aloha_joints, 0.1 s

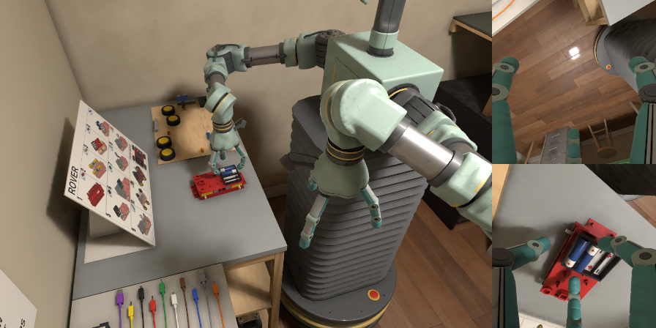R joints 79 32 -87 114 -135 111 133, 431 -111 55, -1 0 -100, -5 100 0, 69, tips 0 -42 147, 37 22 146, -37 22 146. L joints 133 72 -101 120 -117 141 -93, 333 370 313, 0 0 -100, 0 -100 0, 142, tips 0 82 147, 71 -41 147, -71 -41 147. Torso joints 329. Base. Camera 596 734 825, -20 -72 -67, -96 28 -2
[2.324, 1.253, -1.756, 2.095, -2.040, 2.454, -1.618, 1.00, 0.000, 0.082, 0.147, 0.071, -0.041, 0.147, -0.071, -0.041, 0.147, 1.377, 0.555, -1.514, 1.990, -2.364, 1.943, 2.315, 0.49, 0.000, -0.042, 0.147, 0.037, 0.022, 0.146, -0.037, 0.022, 0.146, 0.329, 0.000, 0.000, 0.000]

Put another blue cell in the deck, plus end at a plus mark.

[2.324, 1.253, -1.756, 2.095, -2.040, 2.454, -1.618, 1.00, 0.000, 0.082, 0.147, 0.071, -0.041, 0.147, -0.071, -0.041, 0.147, 1.386, 0.554, -1.510, 1.993, -2.356, 1.951, 2.314, 0.49, 0.000, -0.043, 0.147, 0.037, 0.022, 0.146, -0.037, 0.022, 0.146, 0.329, 0.000, 0.000, 0.000]
